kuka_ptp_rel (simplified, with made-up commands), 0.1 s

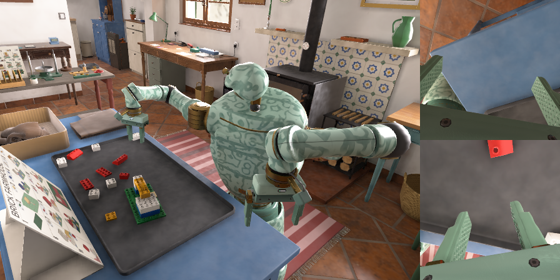R joints 113 127 -73 133 150 -131 49, 261 -501 83, 1 0 -100, 11 -99 0, 49. L joints 148 36 -112 92 -96 111 -133, 567 196 183, 1 -1 -100, 53 -85 1, 110. Torso joints 130. Base. Camera 1105 281 664, -80 -39 -46, -46 89 4

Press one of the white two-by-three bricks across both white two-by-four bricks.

R: PTP_REL {A1 0.96, A2 3.47, A3 -1.42, A4 -2.70, A5 -1.38, A6 -0.43, A7 -2.22}
L: PTP_REL {A1 0.15, A2 0.01, A3 0.02, A4 0.03, A5 0.01, A6 0.10, A7 -0.03}
